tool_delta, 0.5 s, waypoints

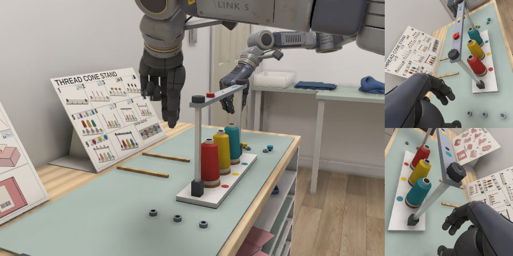R 137 225 1124, 0 100 -1, -81 -1 -59, 26, tips 15 27 124, 24 68 125, 6 67 125, -10 40 66, -21 39 59. L -37 144 641, -1 100 0, 11 0 -99, 35, tips 15 -22 124, 24 -72 126, 6 -72 125, -10 -41 66, -21 -39 59. Base. Camera 372, 0 25 97, 100 0 0

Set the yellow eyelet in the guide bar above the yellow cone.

R502454591500500516501t500499500i500500500m500500499r500500500l500500500 L500500500500500500499t501499500i500500500m500499500r500500500l500500500
